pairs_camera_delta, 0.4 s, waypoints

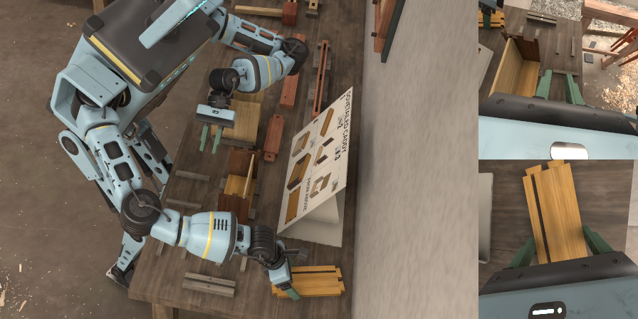R 147 331 1608, 44 58 68, 9 73 -68, 89. L -89 -32 1712, -22 97 -5, -97 -21 13, 26. Base. Camera 1391, 7 -69 -72

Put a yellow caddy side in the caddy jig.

R: position x=+1 y=-6 z=-6 rotation rx=+0.0 ry=+0.0 rz=+0.1 grip=-10 | L: position x=+8 y=-1 z=-4 rotation rx=-0.2 ry=+0.0 rz=-0.5 grip=+40 | base forward=+0 left=+0 turn_left=+0.0
